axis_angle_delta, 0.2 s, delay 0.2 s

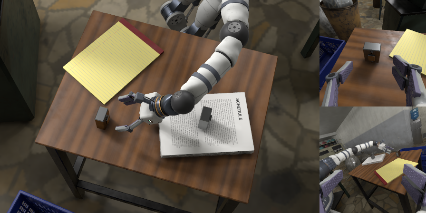R 404 -121 236, 1 100 -7, 93 -4 -38, 120. L 592 473 83, 63 -47 -62, -60 -80 0, 87. Camera 800 1034 1367, -23 -37 -90, -88 48 2

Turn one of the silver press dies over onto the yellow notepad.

right position: 0.0 0.0 0.0
left position: 2.2 -1.3 -1.9; rotation: 0.08 -0.32 -0.94 1.7
